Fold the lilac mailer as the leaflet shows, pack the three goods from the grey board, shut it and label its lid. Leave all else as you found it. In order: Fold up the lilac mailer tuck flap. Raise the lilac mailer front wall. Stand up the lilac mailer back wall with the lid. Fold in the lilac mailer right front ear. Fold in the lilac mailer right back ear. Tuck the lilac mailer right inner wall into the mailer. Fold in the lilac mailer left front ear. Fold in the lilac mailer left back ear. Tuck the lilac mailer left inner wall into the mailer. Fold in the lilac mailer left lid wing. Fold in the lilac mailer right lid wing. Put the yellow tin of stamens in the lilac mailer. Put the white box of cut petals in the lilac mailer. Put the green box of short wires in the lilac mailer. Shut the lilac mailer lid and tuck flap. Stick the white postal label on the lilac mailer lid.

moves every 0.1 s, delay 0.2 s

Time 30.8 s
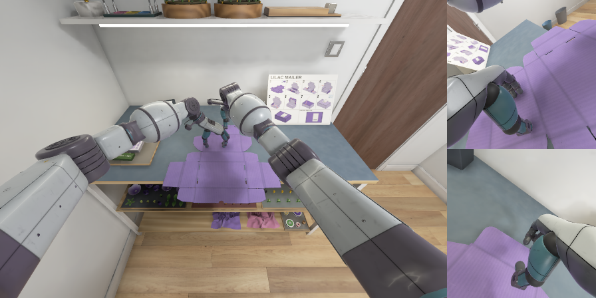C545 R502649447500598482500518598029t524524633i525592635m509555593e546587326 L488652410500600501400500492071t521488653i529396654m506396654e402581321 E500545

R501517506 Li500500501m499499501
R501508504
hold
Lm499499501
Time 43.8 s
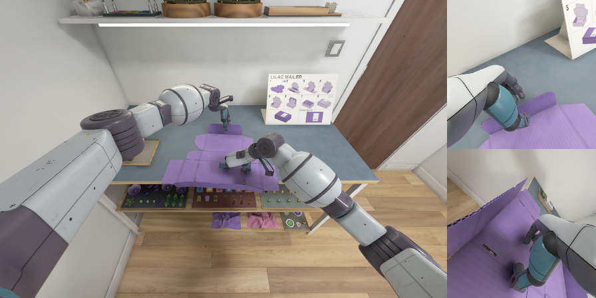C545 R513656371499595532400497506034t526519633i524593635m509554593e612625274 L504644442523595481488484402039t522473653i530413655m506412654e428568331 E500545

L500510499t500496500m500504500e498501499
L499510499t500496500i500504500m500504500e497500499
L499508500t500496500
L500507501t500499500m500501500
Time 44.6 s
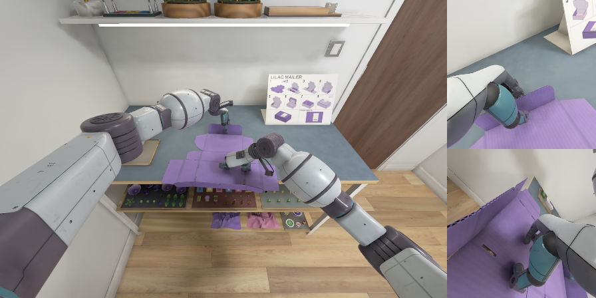C545 R513656371499595532400498506034t526519633i524593635m509554593e612625274 L505649441524595481488484402022t522464653i530423654m506421654e427570331 E500545

Lt500496500i500506500m500505500
Lt500496500i500506500m500505500
Lt500497500i500505500m500505500
Lt500497500i500506500m500505500
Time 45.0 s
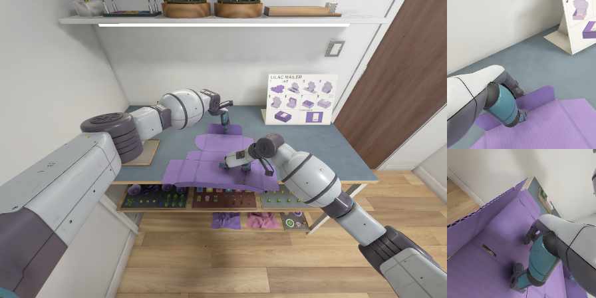C545 R513656371500595532400498506034t526519633i524593635m509554593e612625274 L505649441524595481488484402015t522461653i530427655m506425654e427570331 E500545

Lt500496500i500506500m500505500
Lt500496500m500505500
Lt500496500m500505500
Lt500496500i500501499
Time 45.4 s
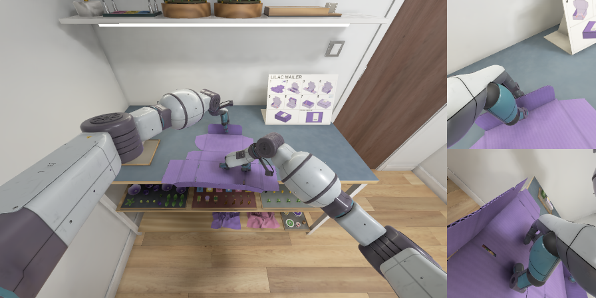C545 R513656371500595532400498506034t526519633i524593635m509554593e612625274 L505649441524595481488484402003t522457653i530434655m506432655e427570331 E500545

R500522499 Lt500496499i500506498m500501499
R500519499499501497500 Lt501485495i499513495m501504497
R499514499 Lt503474489i499520491m501508495
R499509500500501498500t503495500 Lt503471487i498522490m501509495
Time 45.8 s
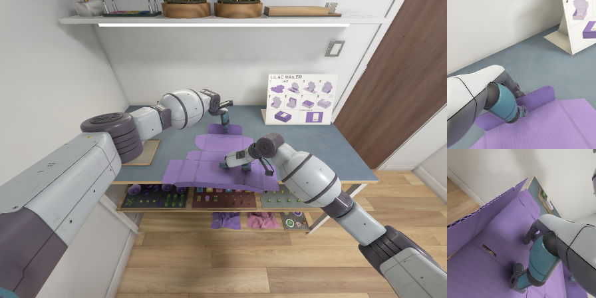C545 R513656371500595531400498506035t526518633i524593635m509554593e612625274 L505649441524595481488484402000t522455653i530435655m506435654e427570331 E500545

R498505501500502498500t502496500i499515505 Li496522490m500508496
R499504501t500501500i499511504 Lt501471488m500507497
R499504501500500498500t497508500i500507502 L497503500
R499505501500498498500t496510500i500502501 L493503499500499499500m501508496
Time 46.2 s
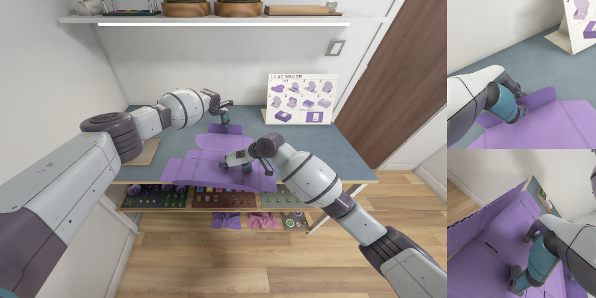C545 R513655370501595531400498508045t529513634i523602639m509554593e612625274 L505649440524595481488484402000t523454652i532437655m506436653e427570330 E500545

R499506501500496498500t497508500i501498500 L489503499500497499500
R499505500500496498500i501495499 L487503498499495500500
R499505500500496498500i502493499 L489503498499496500500
Ri501492498 L491503499500497500500
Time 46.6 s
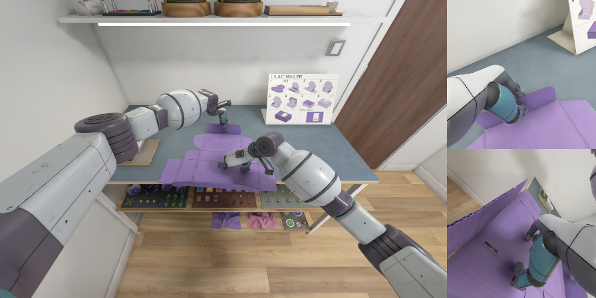C545 R513655371500595531400498504036t525523634i523604639m509554593e612625274 L502649440525595482491484402000t522454652i532436655m506436653e424570329 E500545

R500505500499498499500i501492498
R500504500i501493498 L499503499
R501503500500500499500i501495499
Rt499500500i501496499
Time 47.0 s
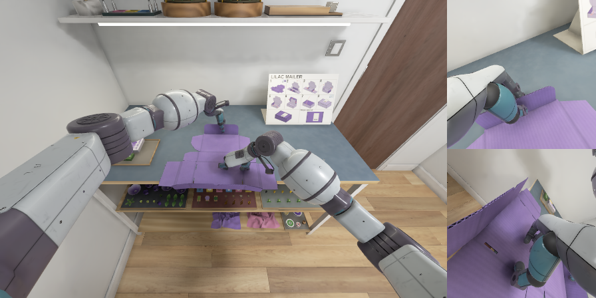C545 R512655370499595531400499501031t525523634i524595636m509554593e612624275 L499649440525595483495484401000t522454652i532436655m506436653e421570329 E500545

hold
R500503500
R498506501
R496510501500501500500i500501500
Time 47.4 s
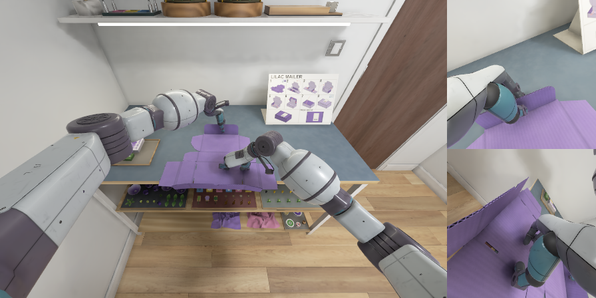C545 R513656370500595531400500501029t524523634i525591635m509554593e612624275 L499649439525595483495484401000t522454652i532436655m506436653e420570329 E500545

R495514500500502500500
R495517500500503499500i499503502 L500502500
R495517500i499505503 L501493499501501500500
R496517500499500500500i499506504 L501482496503501500500
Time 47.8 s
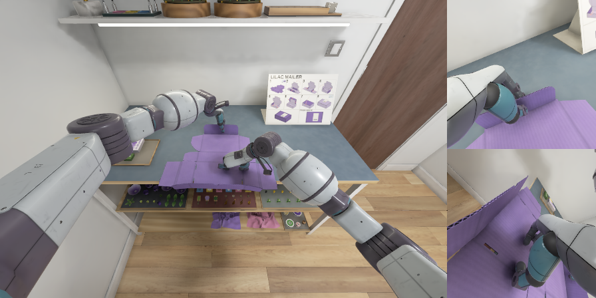C545 R511657371501595532400500504027t522524632i525588632m509554593e610625276 L498649440525595483495484401000t522454652i532437655m506436653e420570329 E500545

Rt503500502i499508505 L501467491506501500500e470480497
Ri498510506 L500457486509500499500e461475494
Rt503499503i498511506 L500453479511498499500e457476490
Rt504499503i498512507 L499456474513497499500t504470488i497522490m501507497e457481487
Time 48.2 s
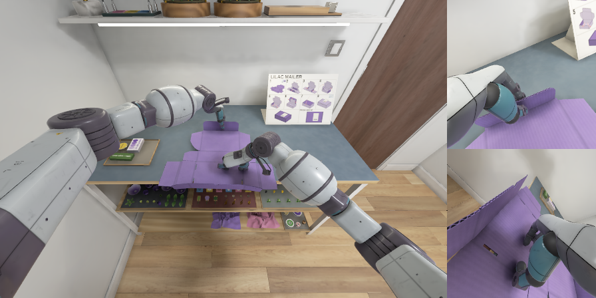C545 R511657371501595531400499504026t522524632i526587632m509554593e610625276 L498638437525596490495491401000t522454653i532437655m506436653e413566328 E500545

Rt504498503i498513507 L499460469514497499500
Ri497514507 L499464465514497499500
Rt505497503i497516507 L499468462514496500500
Ri497517507 L499472459515496500500e470503483
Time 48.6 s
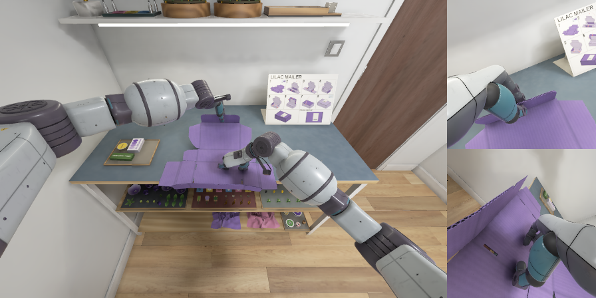C545 R511656371500595531400499504025t522525632i525587633m509554593e610625276 L498617424526595516500516401000t521454653i529438655m507435654e390557321 E500545

Ri497518507 L499476456515496499500e473506483
Rt506497503i497519507 L498480453515496499500t506469487i499519491m500509496e477510483
Ri497520507 L498485452515495500500e483513485
R497518500t506497503i497520507 L499490451515495500500e487516487
